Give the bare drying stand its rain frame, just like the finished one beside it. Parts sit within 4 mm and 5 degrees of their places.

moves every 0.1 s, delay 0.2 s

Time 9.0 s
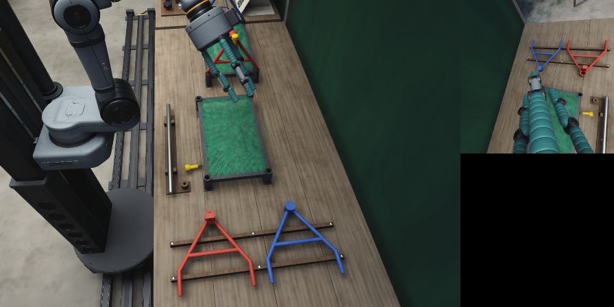C554 R513641403553571453445485418046e421594414

B500488515
B500491511
B500495507
hold
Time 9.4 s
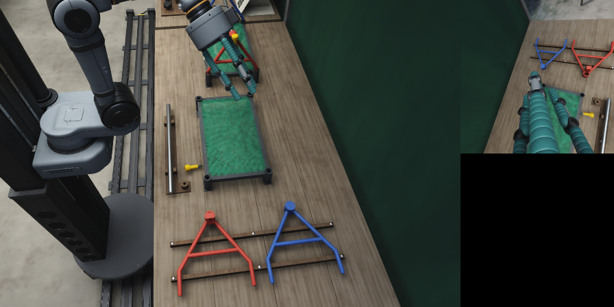C554 R514641405555571456450485415046e421594410

hold
hold
hold
R501501499
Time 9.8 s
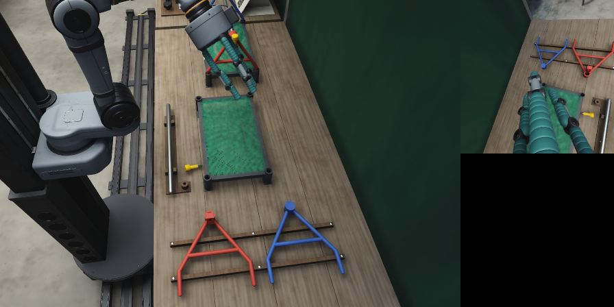C554 R514641405556571456451485414046e421594409

R503503497
R506508494500501500500
R513515487501503499500
R520523480502505498500
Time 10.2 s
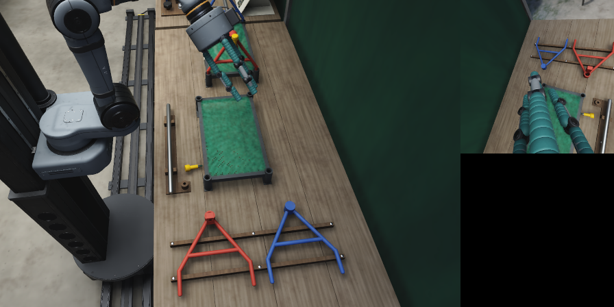C554 R515642404555571456451485414046e422594409

R526531472504511497500
R530536467506517495500
R532539464507523493500
R531539464508526490500
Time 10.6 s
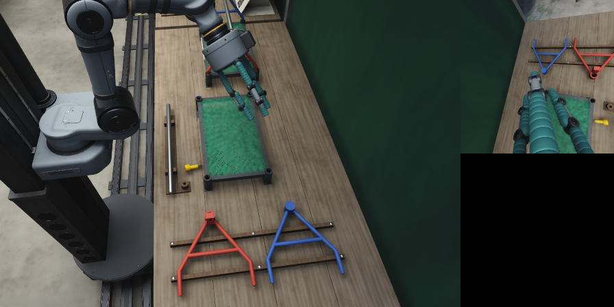C554 R524653394552571452439491421047e429594409

R530539463508529488500
R529540462508532487500
R528541464507532487500
R527540464506532486500
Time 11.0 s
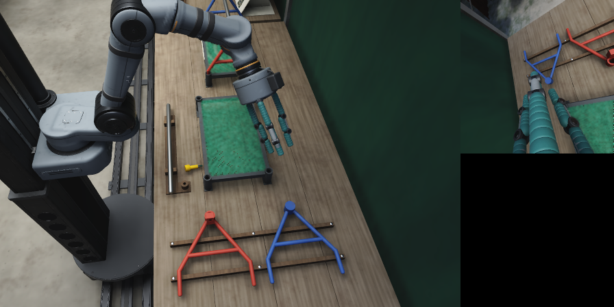C554 R538671378539571441412509453046e451599411

R527538466505529487500
R526536469504524488500
R525533472502519490500
R522530475501514493500
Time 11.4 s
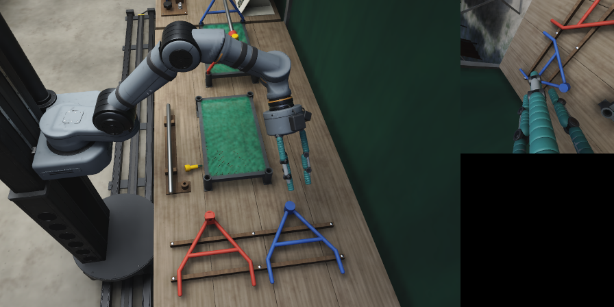C554 R550688363522571433404528499046e476615409

R518528479500509495500
R514524483500506496500
R510518488500503497500
R505513493
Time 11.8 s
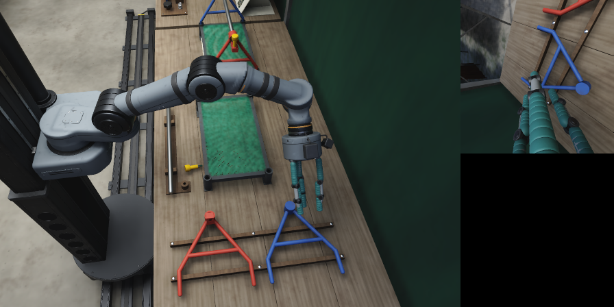C554 R559701353514571431409536518046e490634404

R502506498
R501501500
hold
hold
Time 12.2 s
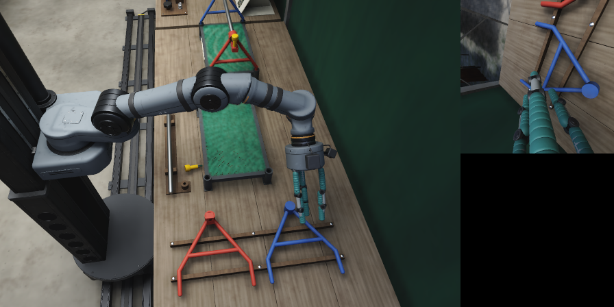C554 R560706351515571431410538520046e492641402

R501504499
R502509497500500500494
R503520492
R505531489500500499493
R506534487
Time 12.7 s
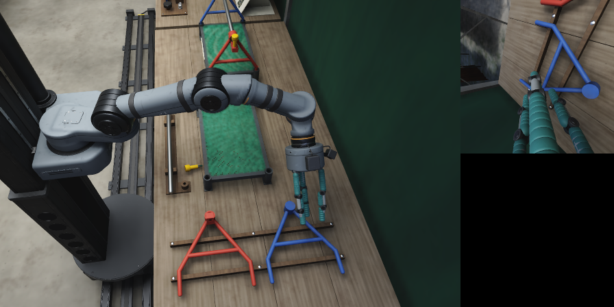C554 R561708350515571431410538520046e493642402

R505531488500499499492
R503525490
R503517491500500500492
R503512493
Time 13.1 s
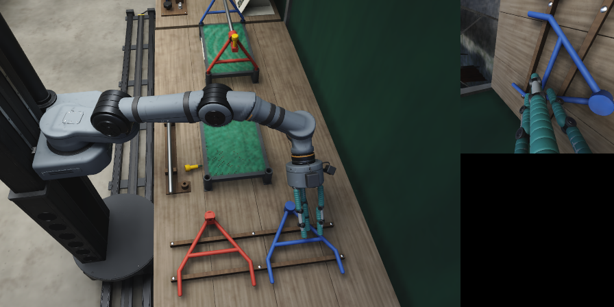C554 R563722345515571431410539520036e495652398

R502509495
R501504497
hold
hold
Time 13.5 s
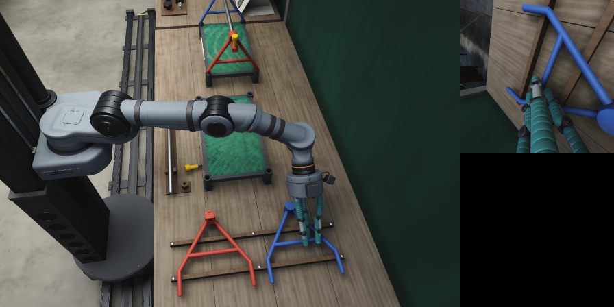C554 R564728342515571431410539520028e496660396

R500500501500500500472
hold
hold
hold
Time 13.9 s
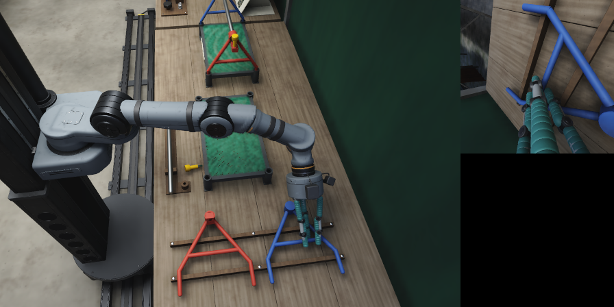C554 R564728342515571431410539520028e496660396

hold
hold
R500498500
R501494500
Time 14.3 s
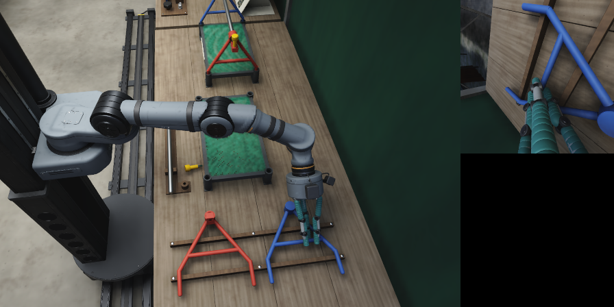C554 R564728342515571431410539520020e496660396

R500487500
R499478500
R499471500
R499475500
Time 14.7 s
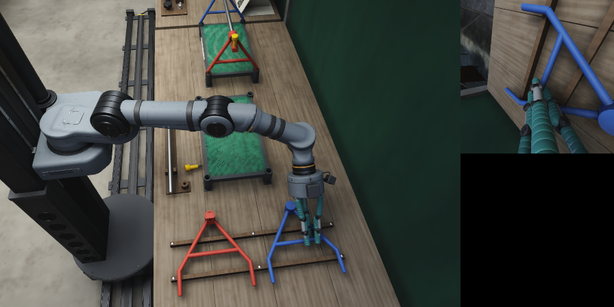C554 R564726342515570431410539520020e496658396

R499484501
R500492500500500500500
hold
hold
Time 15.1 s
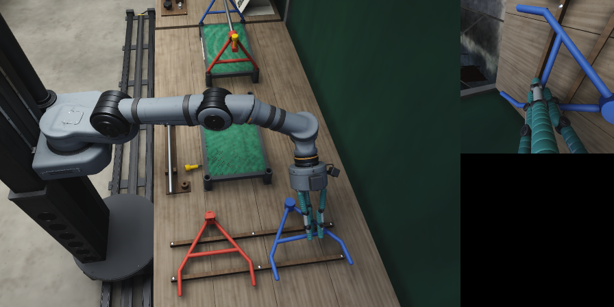C554 R564716342515571431410539520020e495652396

hold
R498498503
R495496507
R492493513500499501500
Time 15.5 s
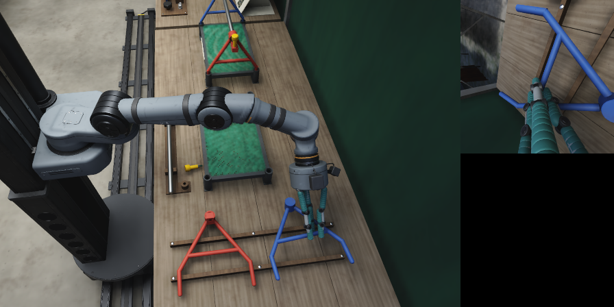C554 R564715341516571431410539520020e495652396

R487491519500498503500
R480487528499496506500
R474484538498493509500
R470481546497489513500
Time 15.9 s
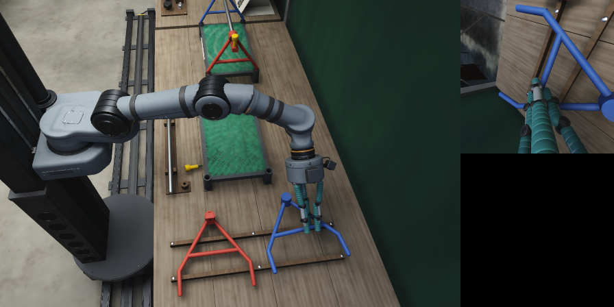C554 R561713347516571431409538518020e493643399

R467480550496485519500
R466479551495482523500
R467480552494479526500
R468481553493476529500
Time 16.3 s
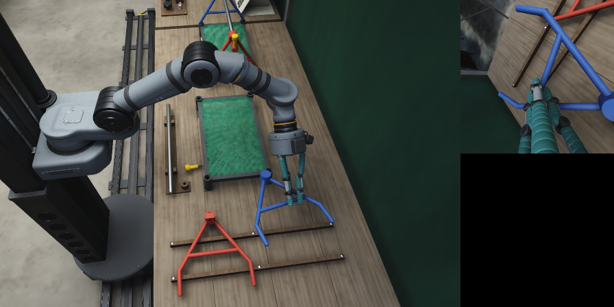C554 R549705365515570430402521499020e485627412

R469481553493475531500
R469481553493473532500
R469482554492471534500
R469483554492470536500
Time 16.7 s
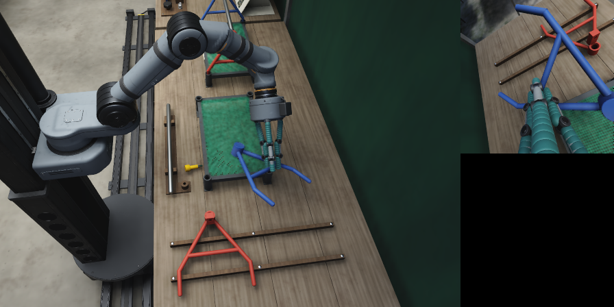C554 R534697388513568428409479464020e476617426

R470484553492471537500
R470485552491471537500
R470487552491470537500
R471490552492471536500
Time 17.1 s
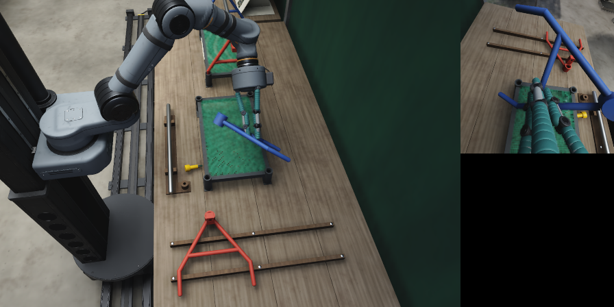C554 R521689411511565425456436437020e467613441

R471492554493471536500
R472494556493473534500
R473495557493475531500
R475498558494477529500
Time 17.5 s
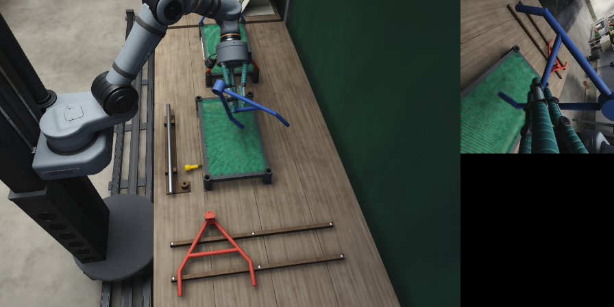C554 R508685433512562422526422442020e459614456

R476500558495479526500
R479503557496482522500
R482505554496484518500
R487506544497489512500
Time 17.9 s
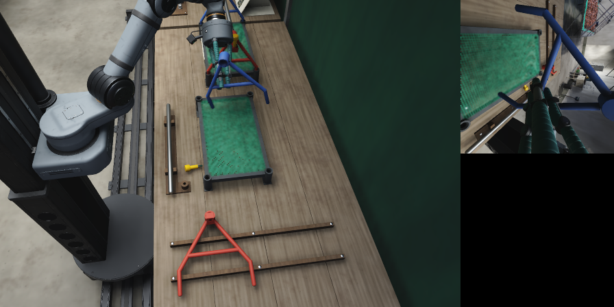C554 R496684459512560421574441467020e452620474

R492507531499493507500
R497508517500496504500
R499506508499498502500
R500503504
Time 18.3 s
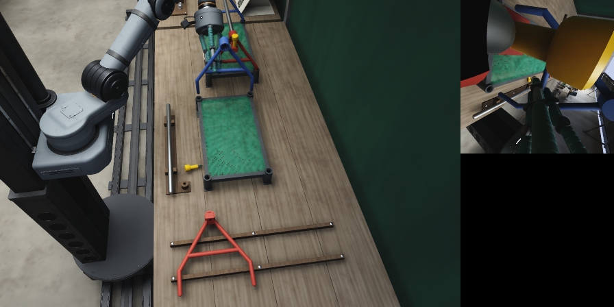C554 R489686479514559421589457483020e447632489

R500501502500499499500
hold
hold
R500501500499500499500
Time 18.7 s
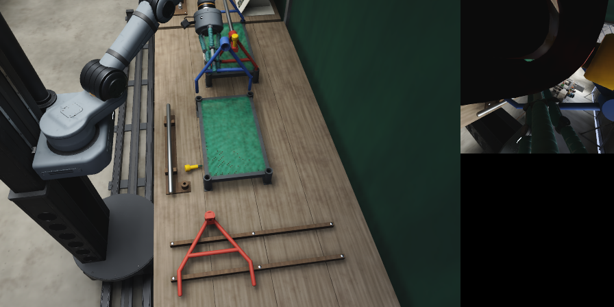C554 R489688481515559421590458486020e447635491

R500503500498499498500
R500507501497499497500
R500510500497499497500
R501512500
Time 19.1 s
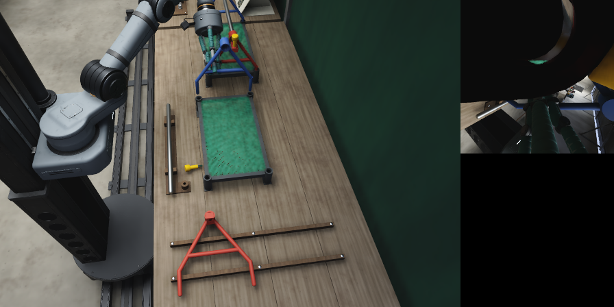C554 R489689481516558420589457487020e446635491

R500513500
R500517500
R500521500
R500522500
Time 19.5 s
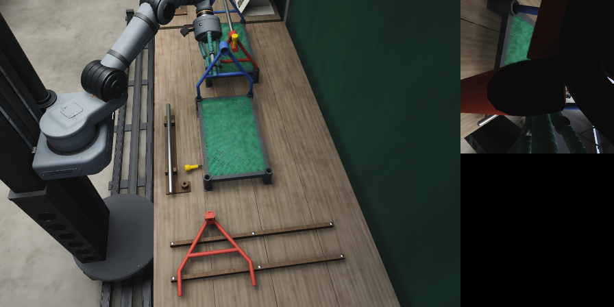C554 R489695481518555419588455489020e447638492

R500521500
R500515500
R500508500
R500503500
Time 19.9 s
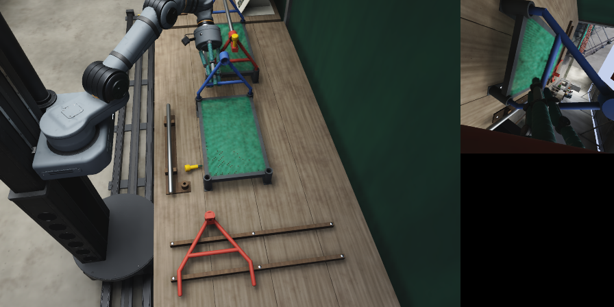C554 R489704481518555418588455489020e448643493

hold
hold
R500500500500500500510
R500500500500500500508
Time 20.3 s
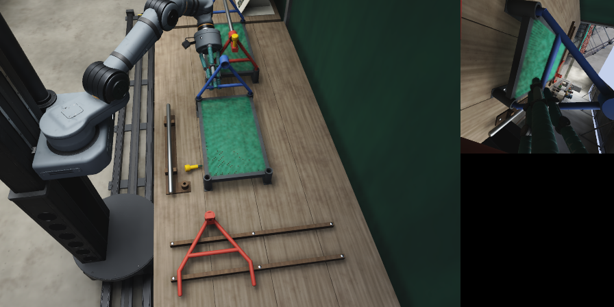C554 R489707481518555419588455489020e448644493

hold
hold
R500500501
R500499503
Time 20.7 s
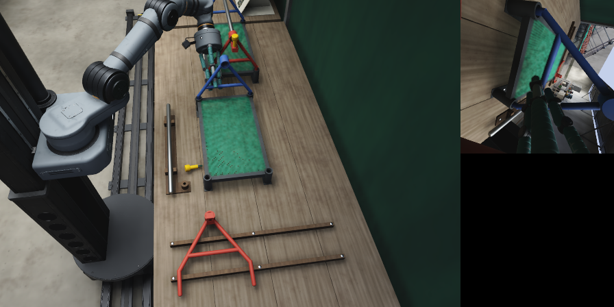C554 R489707481518555419588455489028e448644493

R499497507500500500507
R497494514
R494491517500500500508
R490487516
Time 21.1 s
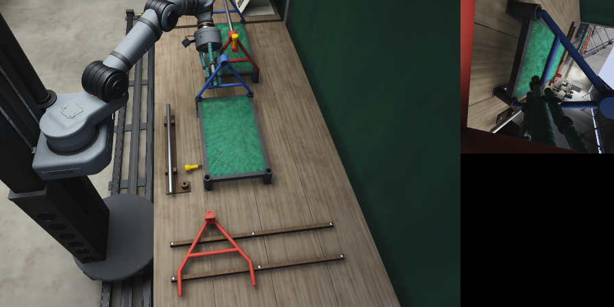C554 R489706483518556419588455489028e448646494

R485483510499500500509
R481482503498500500500
R479483494
R478484487498500501500
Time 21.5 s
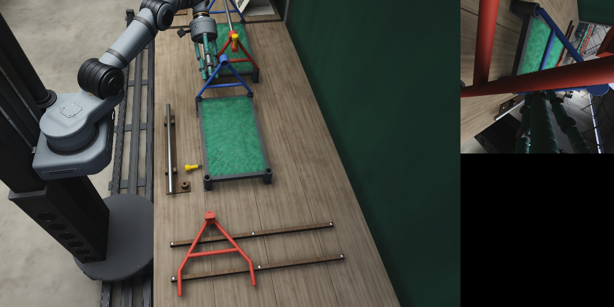C554 R484700489518555419589455489037e443647498

R479485479498500501500
R481486474498500502500
R484488467498500502503
R488490461498501503500
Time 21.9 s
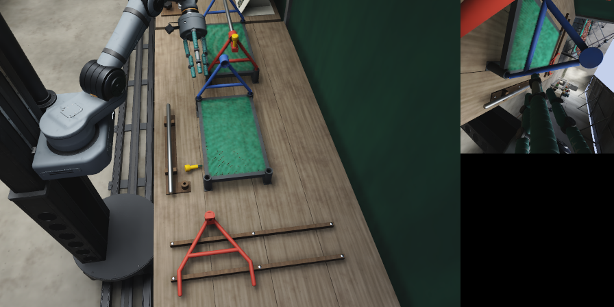C554 R475693482519553417589455491037e438633495

R493493454498501503504
R497496447499501504500e508475464
R501498443500501504500e511477459
R506501440500500504500
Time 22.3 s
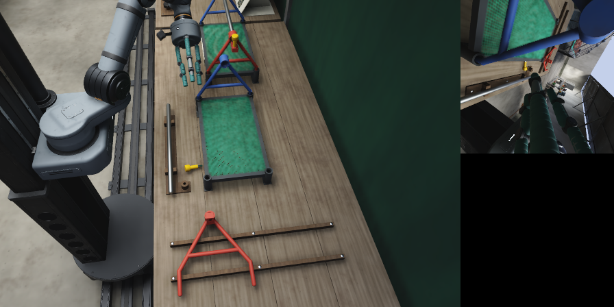C554 R470689464517551416591458493041e437619483

R508504440501501505500
R510506441503501505500
R512507440505501504503
R512507441506501503500
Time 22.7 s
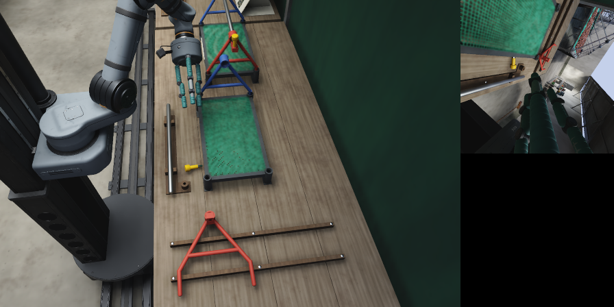C554 R473690437514553416593464492041e442610466

R511508441506501503504
R510509442507501502500
R510509442508502501500
R509508441509502500500
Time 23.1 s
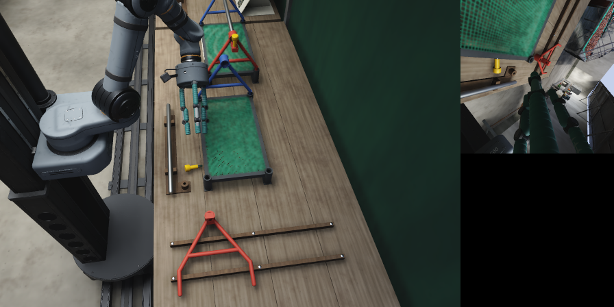C554 R479693411510561421595470489045e446603445

R508507442508502499500
R507507442508502498500
R508507443508502498500
R509506441508501497500
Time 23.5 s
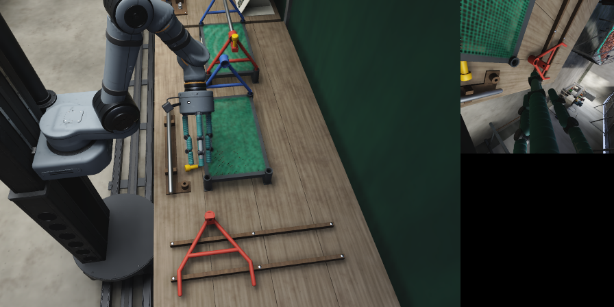C554 R483697385507571430594472482045e447598422

R510507441507501497500
R512508443505502497500
R514509448504502497500
R513511457503501497500
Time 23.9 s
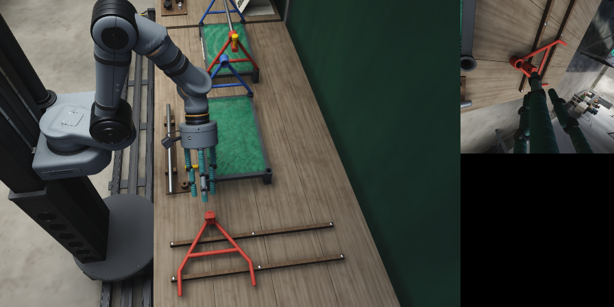C554 R487701359508578438593471476045e444597401

R509511469
R506510482501500499500
R504507493
hold
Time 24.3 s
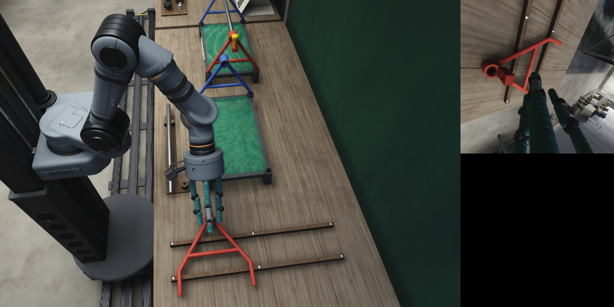C554 R491705343509581442592470473045e449599389

hold
hold
hold
R501504498
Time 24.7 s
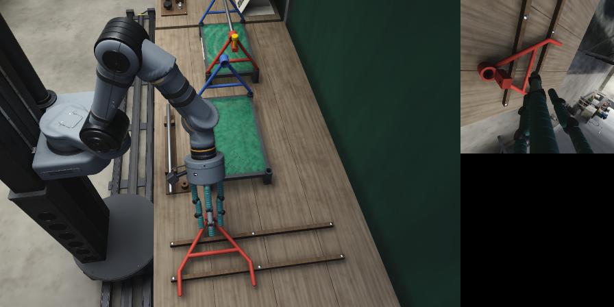C554 R492707342509581442591470473045e450600387

R501509496499500500496
R501521492
R501532489499500500495
R501536488
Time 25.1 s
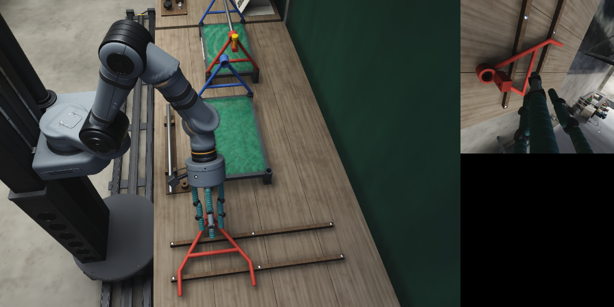C554 R493710340509580441591470473044e452601386

R501534489500500500492
R501525491
R501516493501499499491
R501511494
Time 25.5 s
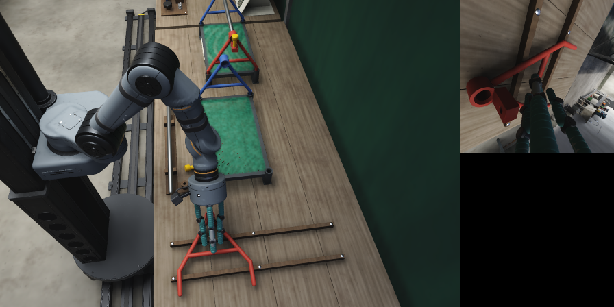C554 R493725335508580440591470473033e465610381

R500509494
R501505497500500500500
hold
R500500500
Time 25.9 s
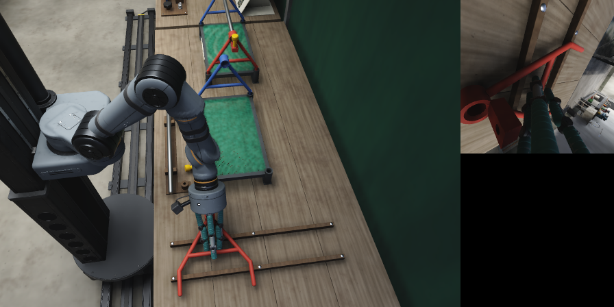C554 R493730333509580441591470473028e468614378

R500500499500500500472
hold
R500500500
hold
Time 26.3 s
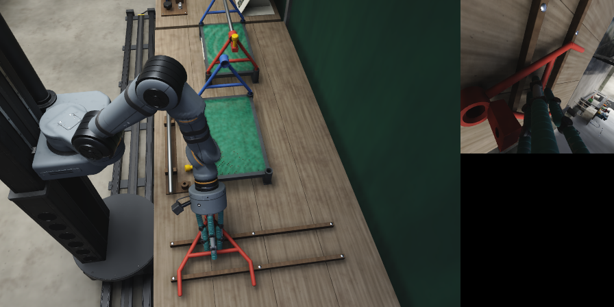C554 R494730333509580441591470473025e468614378

hold
hold
R500499500
R500494500
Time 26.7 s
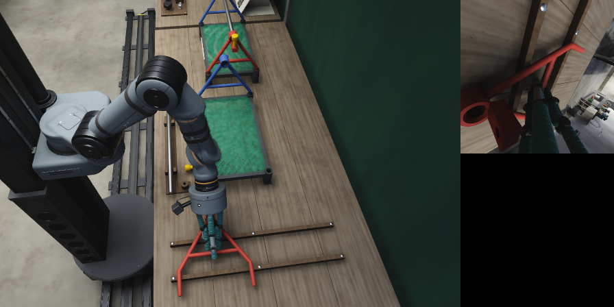C554 R494730333509580441591470473020e468615377

R500487501
R500477501
R500467501
R499463500
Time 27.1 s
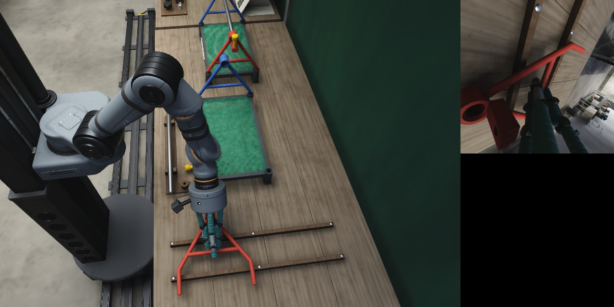C554 R494726333509580441591470473020e467613378

R499465500
R500474500
R500484500
R501493500
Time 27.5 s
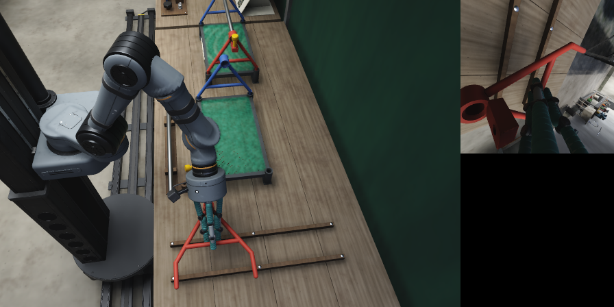C554 R493711333510580441591470473020e455603381

hold
R500499500
hold
hold
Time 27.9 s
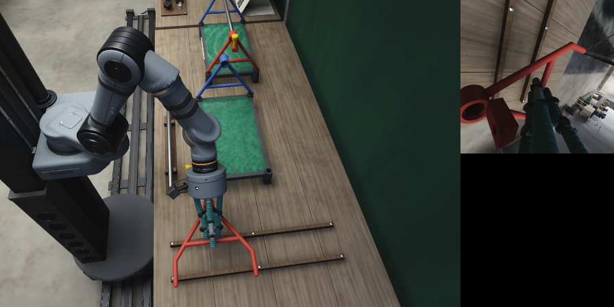C554 R494708333509580441591470473020e453601382

B500497505
B500491515
B500483526
B500476537
B498471546
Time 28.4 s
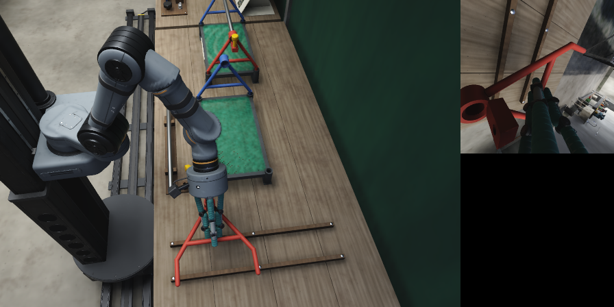C554 R495708334510580441592470475020e453601382

R500500500 B496465553
B495460561
B493455568
B490453572
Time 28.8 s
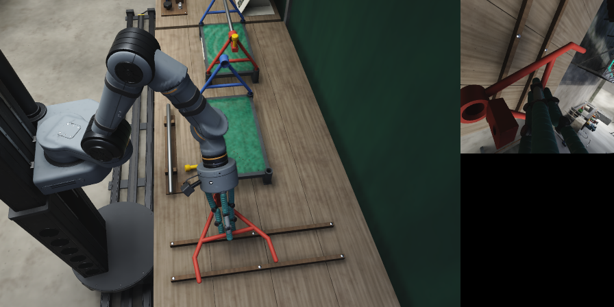C554 R505708339518580443594470487020e457601381

B486451576
B483450577
B480451577
B477453577
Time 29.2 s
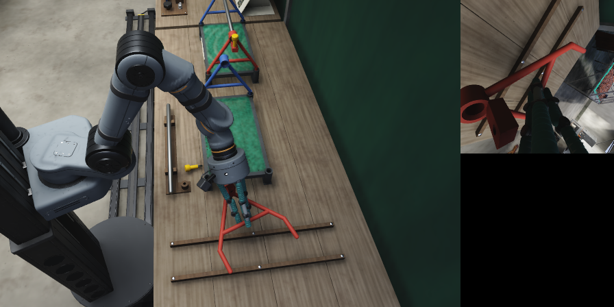C554 R516708348530580448595470509020e460602379

B476457574
B475461570
B475466564
B476470558
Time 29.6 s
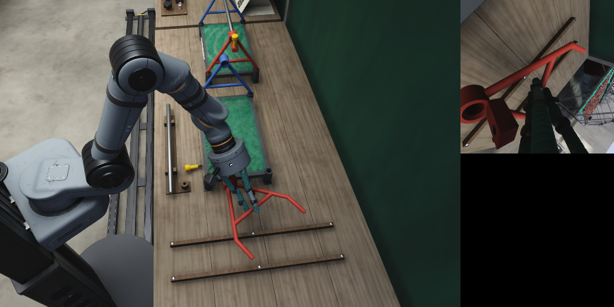C554 R520708358542580457590470531020e458601375

B478476550
B482482541
B486486532
B490491521
